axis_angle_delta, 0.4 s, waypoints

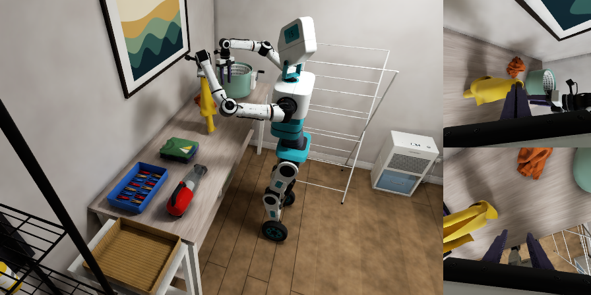R 521 -130 311, -7 8 -99, -50 -86 -4, 49. L 593 93 447, 32 -66 -68, 14 -68 72, 2. Base. Camera -75 1512 1111, 28 -73 -62, -93 -36 0

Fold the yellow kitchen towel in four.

right position: -0.8 -0.3 -1.3; rotation: -0.30 -0.49 0.82 13.5; gripper: 5.0
left position: 0.8 -0.5 0.2; rotation: 0.01 0.00 1.00 6.2; gripper: 0.0
